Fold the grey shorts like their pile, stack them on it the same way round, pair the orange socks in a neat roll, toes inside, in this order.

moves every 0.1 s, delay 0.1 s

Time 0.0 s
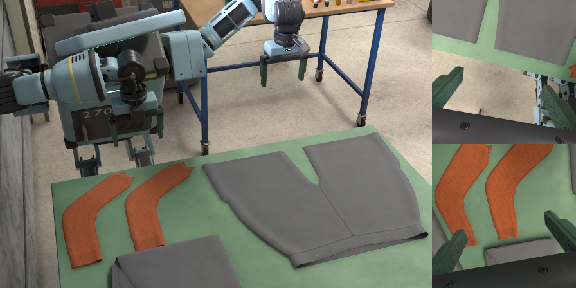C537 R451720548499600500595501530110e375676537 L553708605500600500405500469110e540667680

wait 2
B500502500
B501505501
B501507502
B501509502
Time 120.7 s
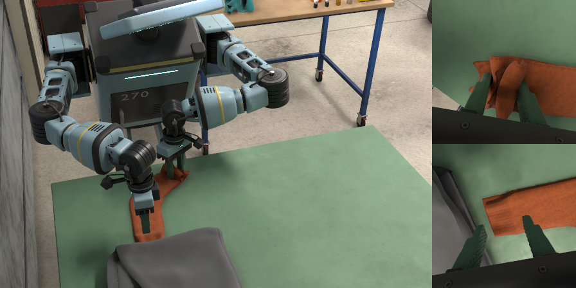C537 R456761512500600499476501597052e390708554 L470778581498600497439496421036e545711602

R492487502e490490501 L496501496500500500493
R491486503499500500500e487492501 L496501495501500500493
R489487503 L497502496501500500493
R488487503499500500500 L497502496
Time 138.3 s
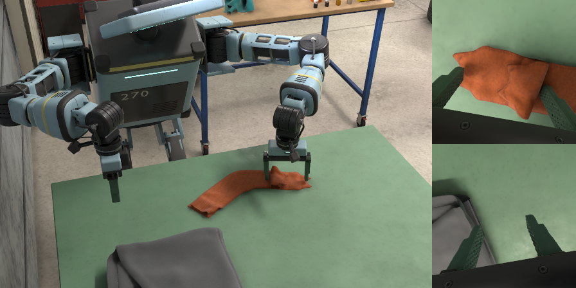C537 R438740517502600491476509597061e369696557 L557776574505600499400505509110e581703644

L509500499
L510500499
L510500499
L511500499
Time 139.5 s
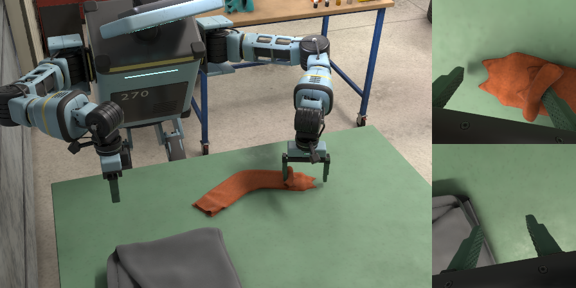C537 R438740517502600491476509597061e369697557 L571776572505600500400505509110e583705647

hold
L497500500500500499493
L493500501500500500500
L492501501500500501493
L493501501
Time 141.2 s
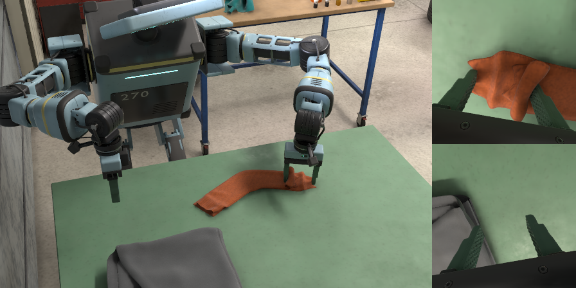C537 R438740517502600491476509597061e369697556 L567778573497600500400497509075e582706646

hold
L500502500500500500493
L498502500
L498501500500500500493
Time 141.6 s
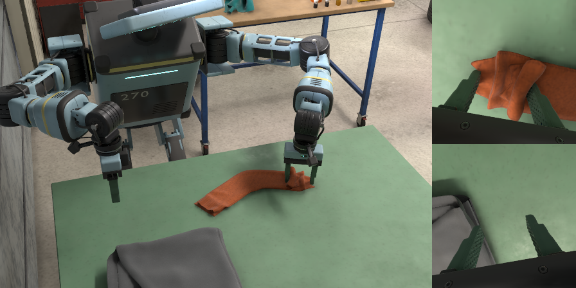C537 R438740517502600491476509597061e369697556 L567778573497600500400497509065e582706646

L497501501
L496501501500500499493
L495501500
L495501500500500500493
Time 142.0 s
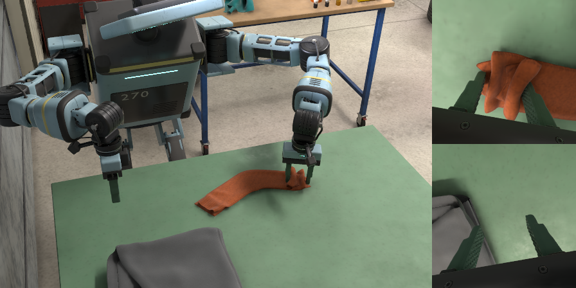C537 R438740517502600491476509597061e369697556 L565778573497600500400497509051e582705646

L494501501
L494501501500500500493
L494501501
L495501500500500500493
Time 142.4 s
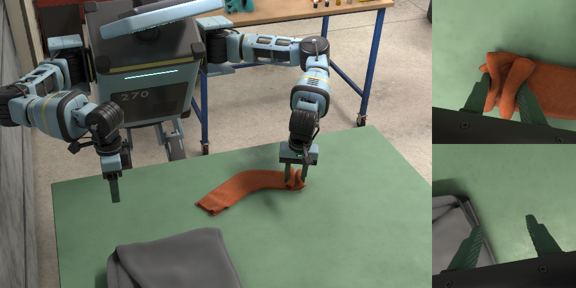C537 R438740517502600491476509597061e369697556 L563778573496600500400496509037e582705646

L494501500
L494501501500500500493
L494501501
L495501500500500499493
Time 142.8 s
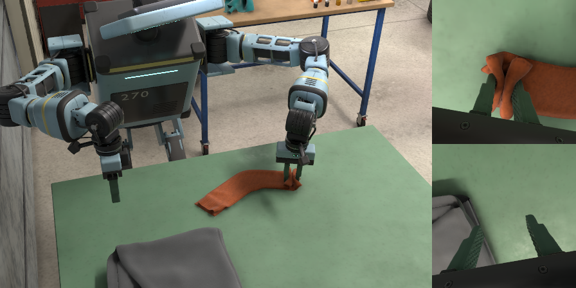C537 R438740517502600491476509597061e369697556 L561778573496600500400496509023e582705646

L495501500
L496501500500500499494
hold
L499502501500500500496
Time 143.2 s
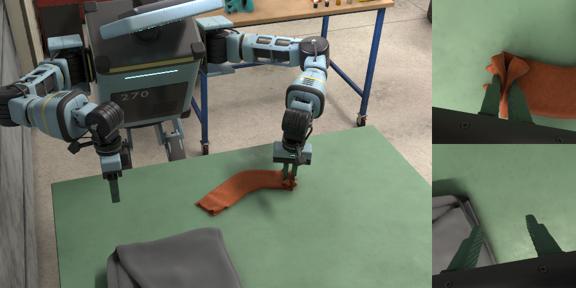C537 R438740517502600491476509597061e369697556 L559778573497600500400497508012e582705645

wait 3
L500501500500500500497
hold
L500502500500500500497
L500502500500500500497
L500501500500500500497
L500502500501500500497
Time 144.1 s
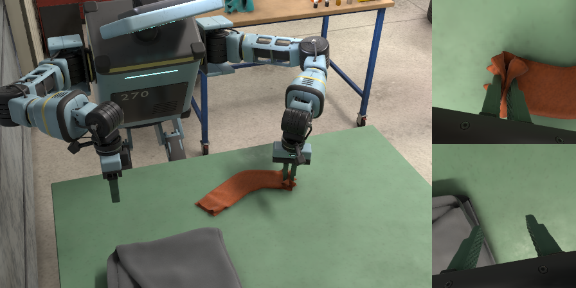C537 R438740517502600491476509597061e369697556 L558778573497600500400497508010e582705646

L500502500501501500497
hold
L499501500500500500497
L499501500500500500497
L500502500500500500497
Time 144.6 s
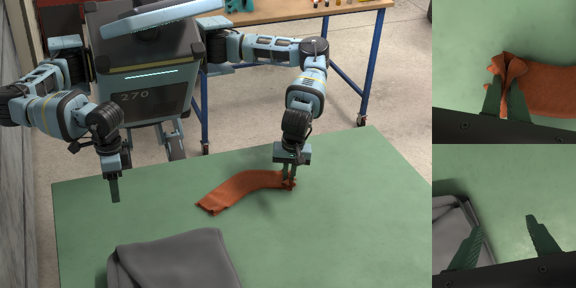C537 R438740517502600491476509597061e369697556 L558778573497600501400497509010e582705645

L500502500500500500497
hold
L500501500500500500497
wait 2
L500502501500500499497
L500502501500500499497
L500501500500500500500
L500502500500500500497
L500502500500500500497
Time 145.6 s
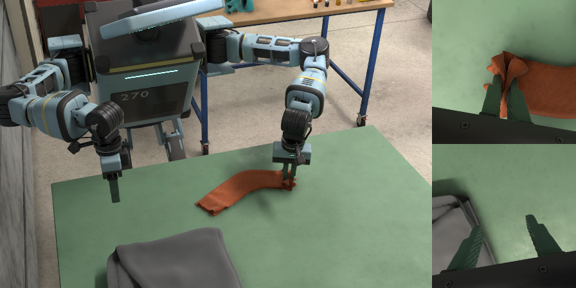C537 R438740517502600491476509597061e369697556 L558778573497600500400497509010e582705645

hold
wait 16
L500495500
L500489500501499500500
L500485500501498499497e500491499
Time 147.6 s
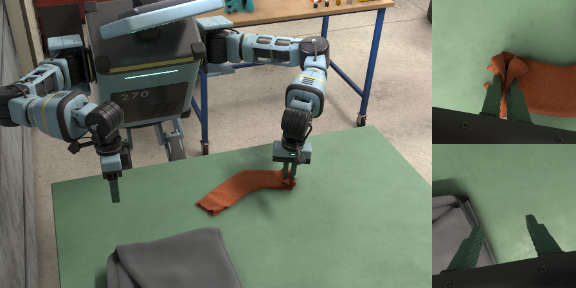C537 R438740517502600491476509597061e369697556 L559776573497600500400497508010e582705645

L501484501501498499497e499491501
L501484501501499499497e499491501
L502484501501498499497
L502482500501498499497
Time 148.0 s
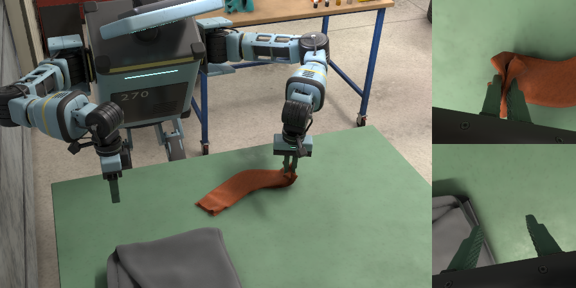C537 R438740517502600491476509597061e369697556 L559770574499600502400499506010e582702646

L502482500501498499497
L502483501501498499497
L502483501501498499497
L503481501501498499497
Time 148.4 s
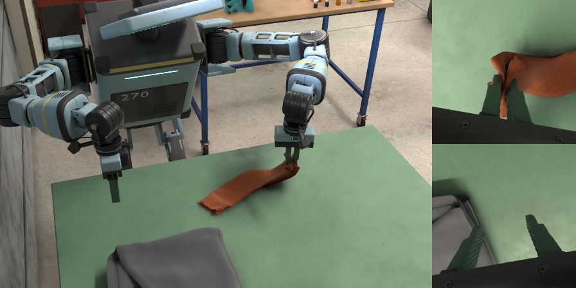C537 R438740517502600491476509597061e369697556 L560762574500600503400500503010e581699646

L504480501501497499497
L505480502501497499497
L506479502501497499497
L507479503502497498497
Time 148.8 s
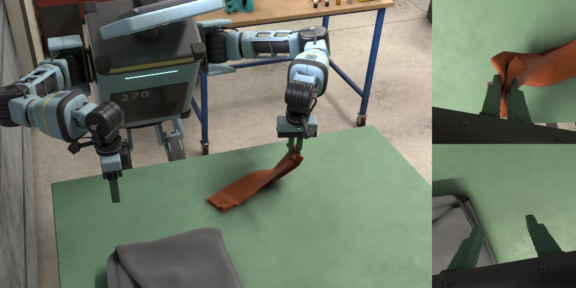C537 R438740517502600491476509597061e369697556 L562753574501600505400501499010e581696647

L507478503502497498497e498488502
L508477503501496498497
L509476503501496498497
L509478504502496498497
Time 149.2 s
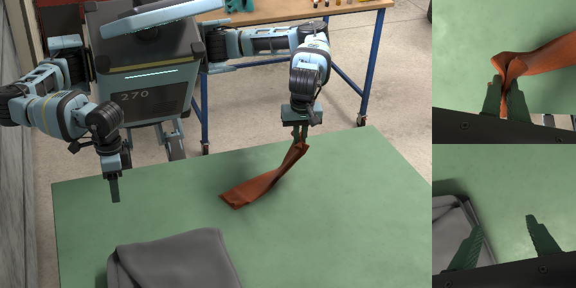C537 R438740517502600491476509597061e369697556 L565743576504600507400504494010e580692647

L510477504502496498497
L510478504502497498497
L511478504501497498497
L511479504501496497497
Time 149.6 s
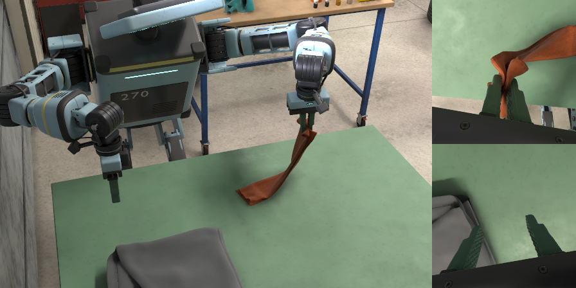C537 R438740517502600491476509597061e369697556 L570733577506599510401507489010e580689648

L511480504501496497497
L510481503502497498497e496490500
L510482503502497498497e496490501
L511483504501497497497e497492500
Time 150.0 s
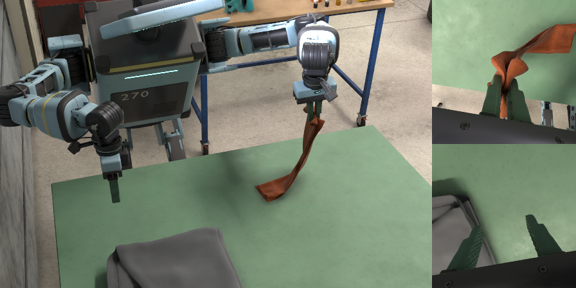C537 R438740517502600491476509597061e369697556 L574724579509599512402511484010e578685648

L512484504501497497497
L511485504501497498497
L511485504501497498497
L512485504501497498497
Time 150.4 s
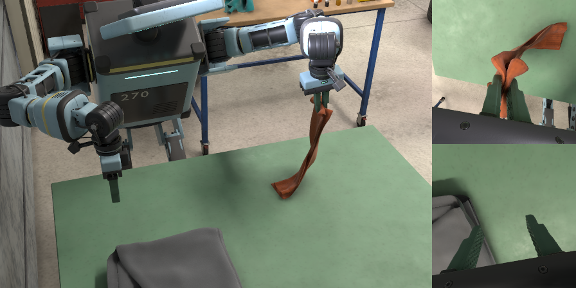C537 R438740517502600491476509597061e369697556 L579717581512598514403514480010e577682648

L512485505502498498497
L513485505501498498497
L513486505501497497497
L513487505501497497497
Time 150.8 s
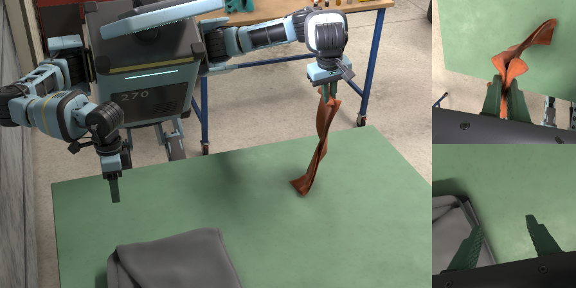C537 R438740517502600491476509597061e369697556 L585710583514598516404517477010e576680648

L513487505501497498497
L514488505501498498497
L515488504501498498497
L515489505502497498497
